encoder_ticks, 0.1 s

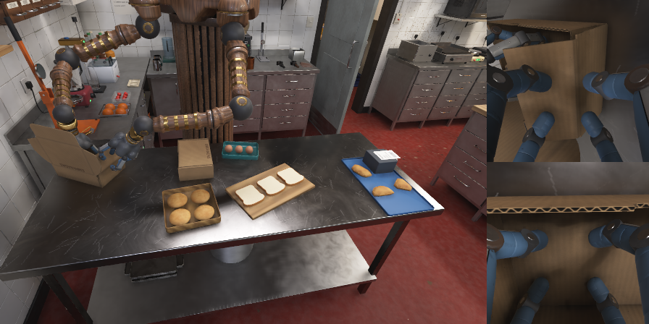R joints 56 73 -107 92 71 -73 -1, 674 -339 901, 1 1 -100, 74 67 1, 73, tips 0 -45 178, 47 -1 179, 2 48 179, -47 -1 179. L joints 29 60 -93 90 82 -49 4, 676 -147 987, 4 -69 -72, -64 54 -56, 56, tips 0 37 179, 38 -1 179, 0 -38 179, -38 0 179. Torso joints 476. Base. Camera 1481 673 1723, -78 -19 -59, -26 96 4
2689,2875,827,3098,2860,1212,2036,73,0,-45,178,47,-1,179,2,48,179,-47,-1,179,2382,2730,994,3073,2983,1494,2089,56,0,37,179,38,-1,179,0,-38,179,-38,0,179,476,0,0,2048

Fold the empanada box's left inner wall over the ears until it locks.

2684,2864,814,3081,2850,1221,2032,79,0,-48,179,47,-3,181,1,51,180,-51,-2,182,2367,2714,994,3048,2975,1505,2078,56,0,37,179,39,-1,179,0,-38,178,-38,0,180,474,0,0,2048
